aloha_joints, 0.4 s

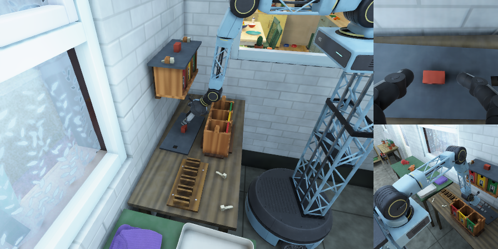R joints -2 83 -4 92 12 -32 92, 811 -53 116, 59 -14 -79, -21 -98 2, 68, tips 0 -47 176, 30 123 159, 0 44 178, -30 122 159. Torso joints 930. Base. Camera 675 1053 923, 9 -79 -61, -99 -12 0
[-0.035, 1.446, -0.065, 1.606, 0.209, -0.553, 1.614, 0.44, 0.000, -0.047, 0.176, 0.030, 0.123, 0.159, 0.000, 0.044, 0.178, -0.030, 0.122, 0.159, 0.930, 0.000, 0.000, 0.000]

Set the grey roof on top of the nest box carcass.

[-0.030, 1.466, -0.065, 1.554, 0.218, -0.500, 1.606, 0.45, 0.000, -0.047, 0.176, 0.030, 0.126, 0.156, 0.000, 0.044, 0.178, -0.030, 0.126, 0.156, 0.930, 0.000, 0.000, 0.000]
